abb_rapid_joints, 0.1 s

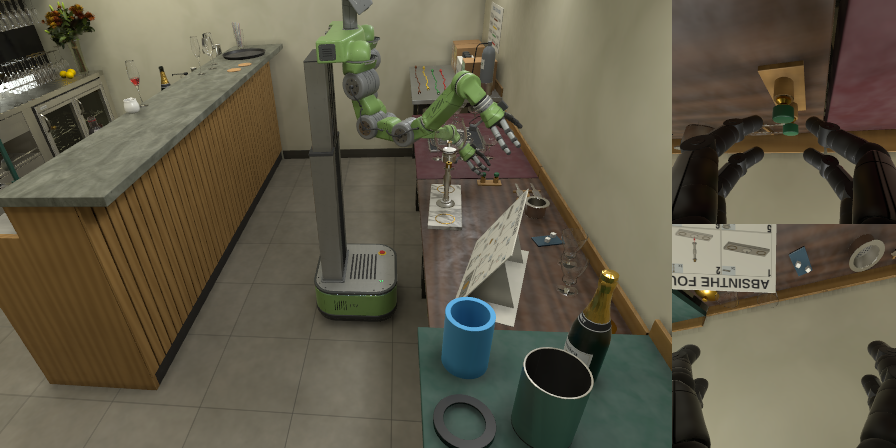R joints 36 18 60 61 55 -118 -63, 620 -507 436, 68 -18 -71, 26 97 0, 126, tips 19 -87 139, 18 87 139, -18 87 138, -18 -87 138. L joints -19 -4 31 66 11 -54 -71, 645 16 81, 71 -20 -67, 27 96 0, 42, tips 18 29 147, 18 -29 147, -18 -29 147, -18 29 147. Torso joints 740. Base. Camera 211 -1961 1022, -13 84 -53, 99 11 -7
T_ROB_R: MoveAbsJ [35.8,18.1,60.1,61.2,54.8,-118.5,-63.3], vmax, fine, tool0;
T_ROB_R: g_MoveTo 126.1;
T_ROB_R: Set_thumb [18.9,-87.3,138.9];
T_ROB_R: Set_index [18.4,87.2,138.5];
T_ROB_R: Set_middle [-18.4,87.1,138.1];
T_ROB_R: Set_ring [-18.4,-87.3,138.3];
T_ROB_L: MoveAbsJ [-18.8,-3.9,31.5,66.3,10.8,-53.8,-71.2], vmax, fine, tool0;
T_ROB_L: g_MoveTo 41.9;
T_ROB_L: Set_thumb [18.4,28.9,146.6];
T_ROB_L: Set_index [18.4,-29.0,146.7];
T_ROB_L: Set_middle [-18.4,-29.0,146.7];
T_ROB_L: Set_ring [-18.4,29.0,146.7];
Set_torso [739.6];
Set_base [0.0,0.0,0.0];

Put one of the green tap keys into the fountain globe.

T_ROB_R: MoveAbsJ [35.8,18.0,60.3,61.3,54.9,-118.6,-63.2], vmax, fine, tool0;
T_ROB_R: Set_thumb [18.9,-87.9,138.4];
T_ROB_R: Set_index [18.4,87.2,138.4];
T_ROB_R: Set_middle [-18.4,86.8,138.1];
T_ROB_R: Set_ring [-18.4,-87.3,138.2];
T_ROB_L: MoveAbsJ [-18.8,-1.3,29.3,63.4,9.7,-50.6,-71.8], vmax, fine, tool0;
T_ROB_L: g_MoveTo 42.0;
T_ROB_L: Set_thumb [18.4,28.6,147.3];
T_ROB_L: Set_index [18.4,-29.2,147.0];
T_ROB_L: Set_middle [-18.4,-29.2,147.0];
T_ROB_L: Set_ring [-18.4,29.2,147.0];
Set_base [0.0,0.1,0.0];
